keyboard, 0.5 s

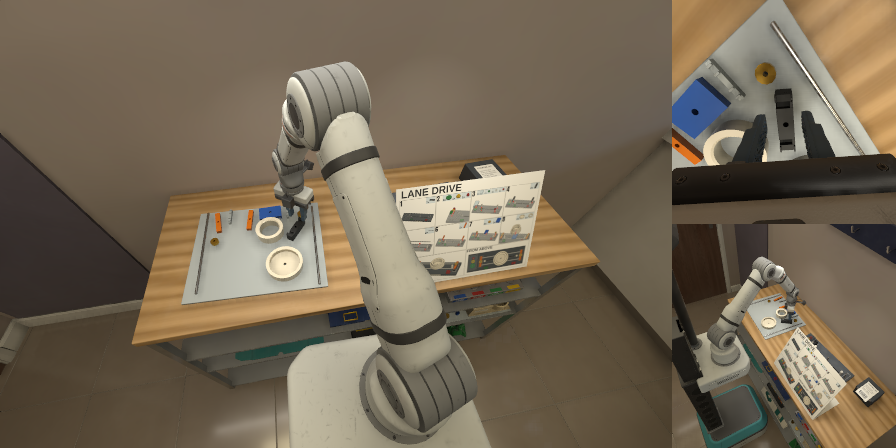R -126 690 587, 0 100 1, 91 0 -42, 37. Base. Head -9 52. Camera 763, 0 78 62, 100 0 0

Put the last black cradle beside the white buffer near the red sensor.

> f24 w1 k1
